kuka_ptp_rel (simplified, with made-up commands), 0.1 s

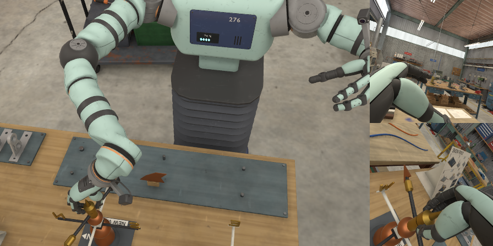R joints 92 43 -83 64 103 -118 150, 631 -255 221, 0 0 -100, 34 -94 0, 22, tips 14 22 105, 21 56 106, 5 57 106. L joints 54 77 -9 115 87 -43 93, 505 198 565, 34 -89 -29, -88 -20 -42, 81, tips 13 10 103, 18 -89 104, 3 -89 105. Torso joints 282. Base. Camera 943 23 997, -61 -9 -79, -15 99 0

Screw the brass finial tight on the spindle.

R: PTP_REL {A1 -1.64, A2 3.78, A3 0.98, A4 5.36, A5 -5.59, A6 8.25, A7 -11.81}
R: GRIP(29.1)
R: SET_thumb({thumb_x 0.4, thumb_y -2.5, thumb_z 0.0})
R: SET_index({index_x -1.0, index_y 4.7, index_z 0.0})
R: SET_middle({middle_x 0.0, middle_y 1.6, middle_z -0.1})
L: PTP_REL {A1 -0.33, A2 -0.08, A3 0.04, A4 0.03, A5 -0.12, A6 0.18, A7 -0.15}
SET_torso({t1 1.2})
